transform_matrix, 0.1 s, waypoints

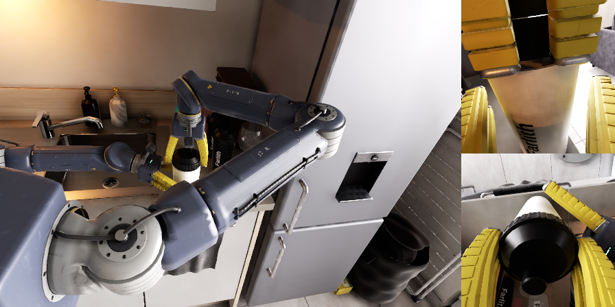R 490 -297 187, 0 0 -100, 4 100 0, 85. L 488 -303 108, -17 -97 -16, -99 17 0, 110. Camera -223 -329 754, 80 -11 -59, -5 -99 13
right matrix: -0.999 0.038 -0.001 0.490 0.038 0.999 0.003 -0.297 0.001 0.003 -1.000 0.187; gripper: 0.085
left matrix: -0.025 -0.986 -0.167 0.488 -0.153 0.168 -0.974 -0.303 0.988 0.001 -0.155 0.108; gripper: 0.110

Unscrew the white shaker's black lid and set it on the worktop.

right matrix: -0.989 0.145 -0.001 0.499 0.145 0.989 0.000 -0.327 0.001 0.000 -1.000 0.206; gripper: 0.076
left matrix: -0.031 -0.985 -0.171 0.499 -0.150 0.174 -0.973 -0.284 0.988 -0.004 -0.153 0.108
